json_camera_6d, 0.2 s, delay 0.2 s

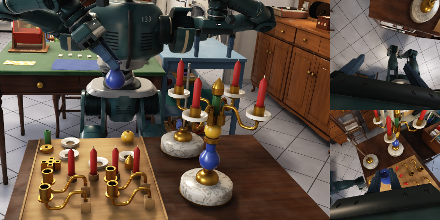R -127 -118 964, 62 74 25, -6 36 -93, 23. L 169 -198 1346, -7 93 36, -98 1 -21, 110. Base. Camera 543, 7 -93 -36
{"right": {"position": [-0.127, -0.118, 0.964], "rotation": [0.782, -0.565, -0.263, -0.057, 0.356, -0.933], "gripper": 0.023}, "left": {"position": [0.169, -0.198, 1.346], "rotation": [0.196, 0.367, -0.909, -0.978, 0.011, -0.206], "gripper": 0.110}, "base": [0.000, 0.000, 0.000]}

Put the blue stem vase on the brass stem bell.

{"right": {"position": [-0.047, -0.172, 1.012], "rotation": [0.781, -0.603, -0.161, 0.089, 0.364, -0.927], "gripper": 0.000}, "left": {"position": [0.169, -0.198, 1.346], "rotation": [0.196, 0.367, -0.909, -0.978, 0.011, -0.206], "gripper": 0.110}, "base": [0.000, 0.000, 0.000]}
